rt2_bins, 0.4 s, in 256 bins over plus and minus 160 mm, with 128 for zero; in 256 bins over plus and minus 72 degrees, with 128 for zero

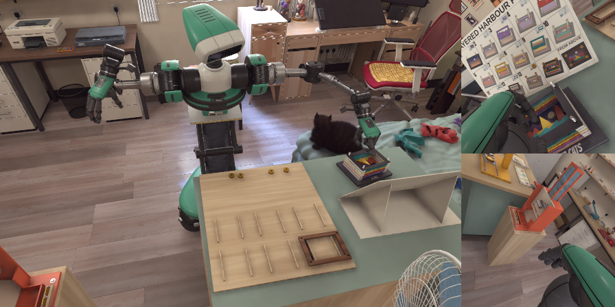R 327 -449 309, 0 0 -100, 76 -65 0, 96, tips 15 -12 123, 21 106 124, 4 106 125, -13 107 122, -28 104 102. L 486 591 103, 4 -2 -100, -98 -20 -4, 14, tips 18 -26 107, 17 -68 108, 6 -44 74, -10 -40 66, -21 -39 60. Base. Camera 1336 -154 925, -74 13 -66, 18 98 0

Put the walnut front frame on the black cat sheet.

0 128 128 128 128 128 128 0 128 128 128 128 128 128 128 128 128 128 128 128 128 128 128 166 65 147 128 129 129 218 128 128 128 128 128 128 128 128 128 128 128 128 128 128 128 128 128 128
